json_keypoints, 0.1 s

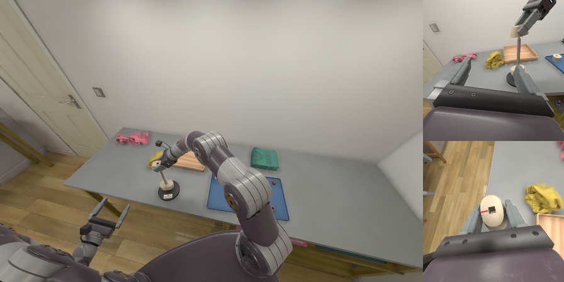R 563 107 285, 20 71 -67, 96 -27 0, 51. L 412 302 266, 90 -43 -7, -43 -83 -35, 94. Base. Head -18 43. Camera 22 -23 920, 69 -23 -69, -31 -95 0
{"right": {"points": [538.9, 21.8, 365.8, 528.4, 116.8, 285.0, 596.7, 97.9, 285.0]}, "left": {"points": [304.5, 353.7, 274.9, 388.2, 254.6, 246.2, 436.8, 349.5, 286.4]}, "base": [0.0, 0.0, 0.000], "head": [-0.318, 0.759]}

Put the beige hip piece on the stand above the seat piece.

{"right": {"points": [537.9, 21.4, 349.1, 535.6, 114.4, 268.5, 588.2, 99.7, 268.5]}, "left": {"points": [304.3, 353.4, 274.9, 388.0, 254.3, 246.3, 436.6, 349.2, 286.7]}}
